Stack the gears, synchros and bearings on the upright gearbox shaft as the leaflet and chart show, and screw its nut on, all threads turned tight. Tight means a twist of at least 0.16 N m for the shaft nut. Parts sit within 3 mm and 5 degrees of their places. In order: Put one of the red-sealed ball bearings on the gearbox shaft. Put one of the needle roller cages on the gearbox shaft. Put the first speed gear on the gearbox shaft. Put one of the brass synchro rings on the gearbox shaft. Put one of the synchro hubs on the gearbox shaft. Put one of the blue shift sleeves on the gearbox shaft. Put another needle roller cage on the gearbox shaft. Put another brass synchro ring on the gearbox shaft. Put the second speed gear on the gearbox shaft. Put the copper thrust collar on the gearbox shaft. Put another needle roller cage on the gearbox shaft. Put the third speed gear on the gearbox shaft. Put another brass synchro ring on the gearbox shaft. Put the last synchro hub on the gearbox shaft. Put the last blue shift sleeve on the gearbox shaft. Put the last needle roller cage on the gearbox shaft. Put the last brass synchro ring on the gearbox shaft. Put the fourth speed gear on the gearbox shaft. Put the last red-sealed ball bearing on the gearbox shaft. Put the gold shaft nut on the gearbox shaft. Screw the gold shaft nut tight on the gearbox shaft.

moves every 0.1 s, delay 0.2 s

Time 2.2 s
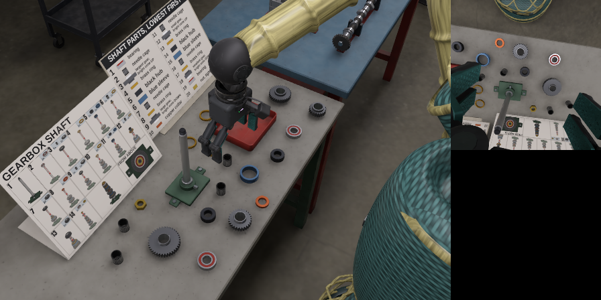C551 R503715432500600500437500423112e607626486

hold
R500500499
R499502497499501500500
R499504493497501501500
R498507489495502501500
R497509484494504501500
R495512480492505502500e495501498
R495514475490506502500e494502499
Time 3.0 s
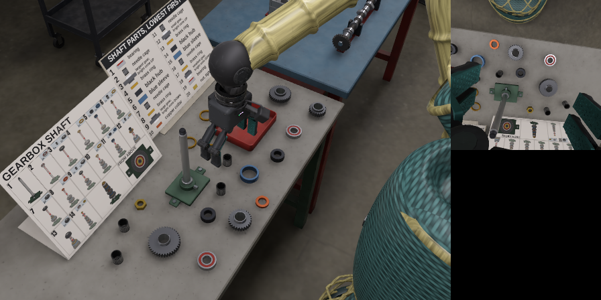C551 R503717429499600496435496424112e606627487

R495515473489507502500e493503501
R494515471487509502500e492504501
R493515467485510502500e491505502
R492516464484512502500e489506502
R491516464483514501500e489506502
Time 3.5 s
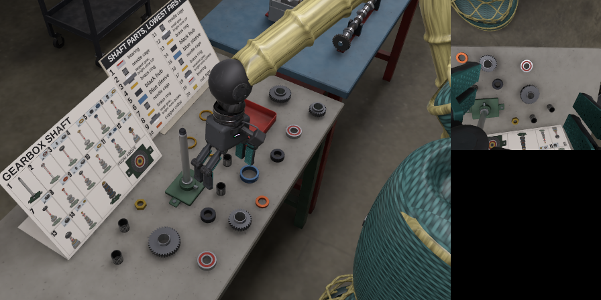C551 R500724415495597478426481435112e602628485

R491515465482516501500
R490514466482518501500
R489512468482519500500
R488513471482520499500e486508502
R487513474482523498500
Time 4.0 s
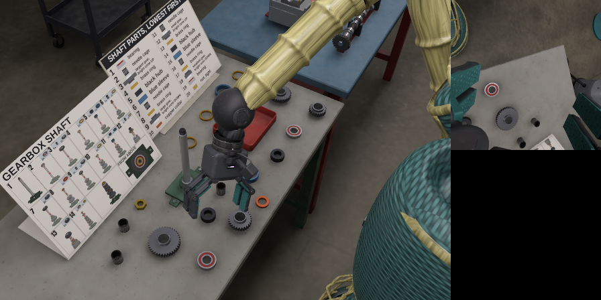C551 R495733395483586452412464468112e595632485

R487513479482524497500
R486514484483525497500
R486515491484526497500
R488516495485526496500
R489518500487526496500
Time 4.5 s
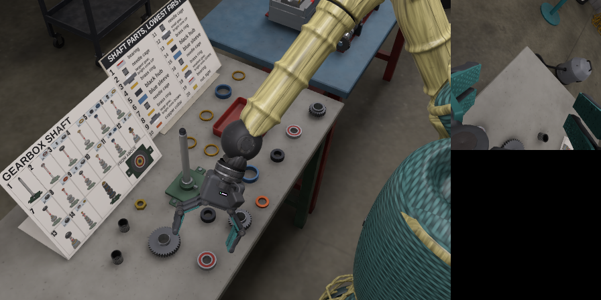C551 R488740382462569439408467520112e587636485

R490520506488526496500
R492521509490526496500e486511501
R495522514491526496500e487509499
R498523517493525496500e488508498
R501522518494524496500e488508498
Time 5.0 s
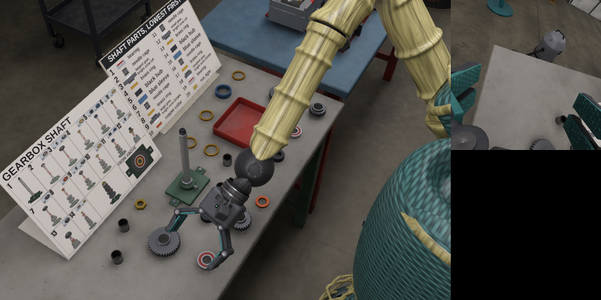C551 R482750383438559448428484568112e579641485

R503522519495523496500e489508497
R505521520497521496500e490507497
R507520520498520496500e491506497
R508517519499518497500e492505496
R509516518500515498500
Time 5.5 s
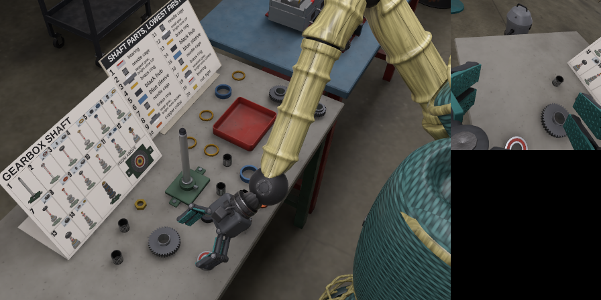C551 R482762392426560469460497592112e572646485

R509514516500513498500
R508511513500511498500e495503497
R506508511501509499500e495503498
R505506509501507499500e497502498
R504504505500504499500
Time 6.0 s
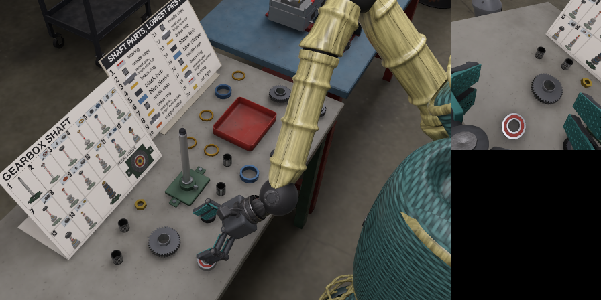C551 R487771403423564492490501599112e569649484

R502501502500502500500
hold
hold
R500509499500500500460
R500520498500500500460
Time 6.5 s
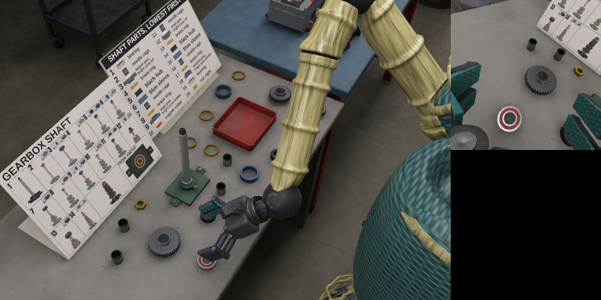C551 R489773405423564498497500600112e568650484

R499534497500500500460
R499544497e468532495
R499542497501500500500e471531494
R500534497e477527496
R501524499e484520498
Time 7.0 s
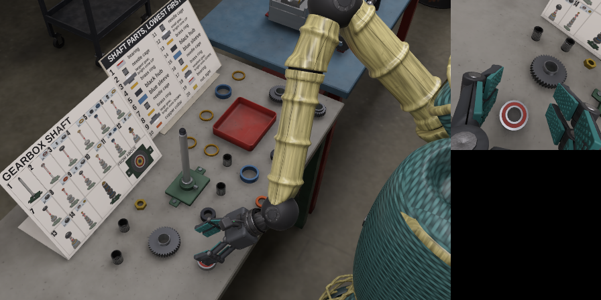C551 R489787404423564498497500600070e557660483

R501516500e490513500
R501507500e495507500
Re499501500
R500500500
hold
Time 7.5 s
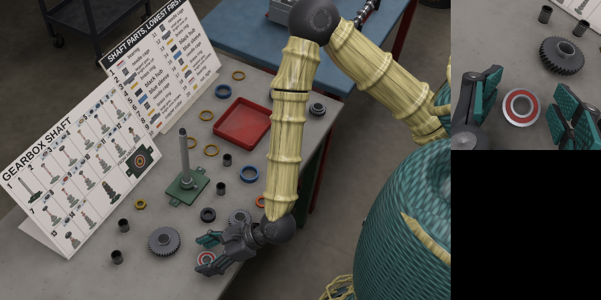C551 R489799404423564498497500600070e549671482

R500500500500500499466
hold
hold
hold
R500498500
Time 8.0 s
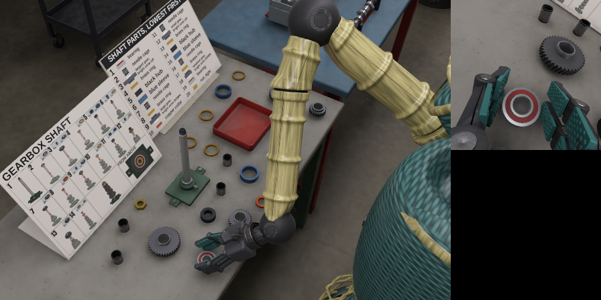C551 R489799404424565498497499600051e550670482

R500492500
R500484501
R500472505e520477505
R500461512e530468509
R500460522500501500500e536467515
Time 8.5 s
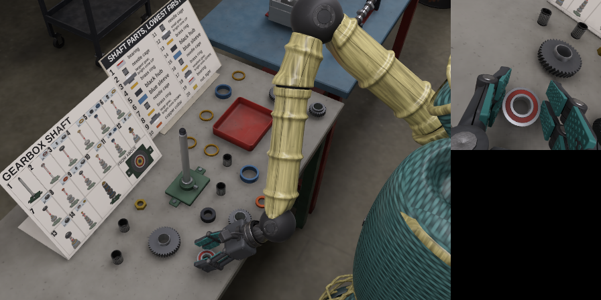C551 R489795404424565498497500600051e552667482

R500462530500502500500e539470520
R500464535499503500500e541472520
R500465536500503500500e541473518
R500465536500503500500e542475515
R499466536500504500500e542476511
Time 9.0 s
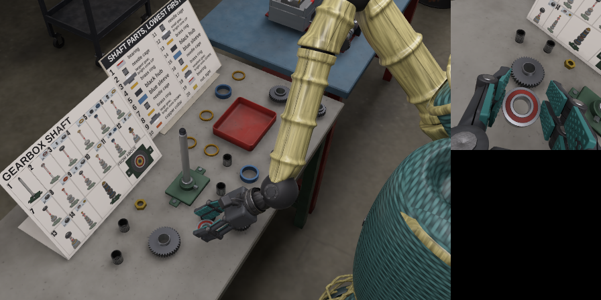C551 R489775417424565500500500600051e571650491

R499465536500504500500e543477509
R500465535500503500500e543478506
R500465536501503500500
R500465536501504500500
R500465536500504500500
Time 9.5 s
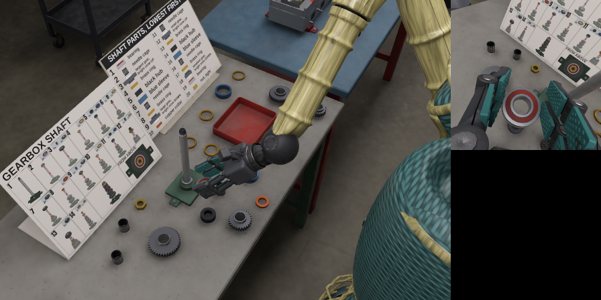C551 R488756437424565504506500600051e595638498

R500466535500504500500
R500469531500503501500
R499473527501503500500e528487490
R499481520501502500500e519489488
R500488511
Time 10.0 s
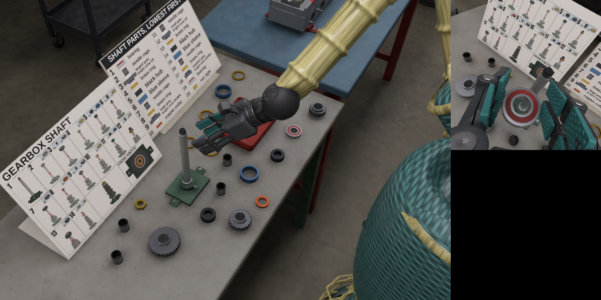C551 R488737457424565509512500599051e617628498

R500494505500501500500
hold
hold
hold
R493500501
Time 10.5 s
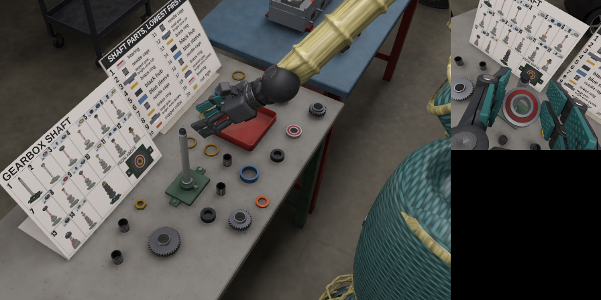C551 R488731463425565511514500599051e623625495

R484500502
R473500503
R468501504
R473504504
R483508503
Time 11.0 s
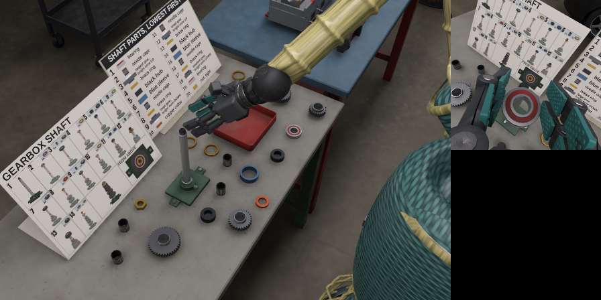C551 R481731464425565511514500599051e617626493

R493515501
R498522500
R500532500
R500540500
R501547499e472532529
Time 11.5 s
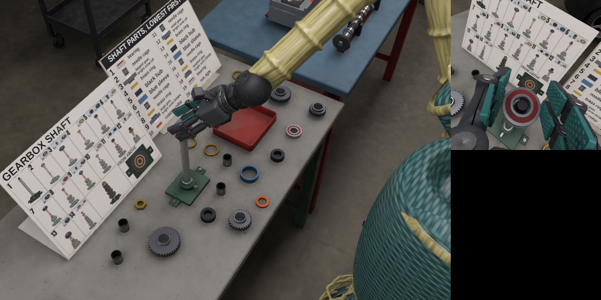C551 R473738465425565511514500599051e607631497

R501549499e471534527
R501551499e470538526
R501551500e471539524
R501549500e472540522
R501546499e475538519
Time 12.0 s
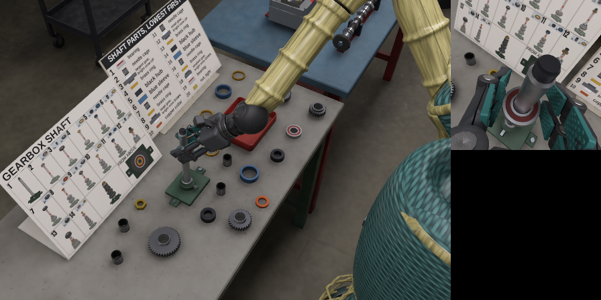C551 R473763465424565511514500599050e592649512

R501538500e480532514
R501528500
R501517499
R501510499
R501504500
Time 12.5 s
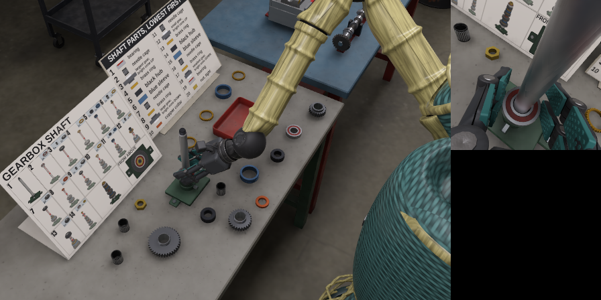C551 R473786465424565511514500599050e580667521

hold
hold
R500500500500501500520
hold
hold
